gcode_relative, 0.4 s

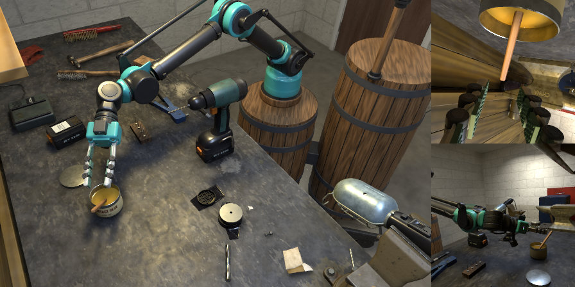R 624 868 135, -24 91 -34, -97 -26 0, 38. Camera 197 1371 829, 16 -70 -69, -97 -23 1

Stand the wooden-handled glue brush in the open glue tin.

G91 G1 X5.6 Y-21.9 Z48.0 A0.0 B0.1 C0.3 S76.7
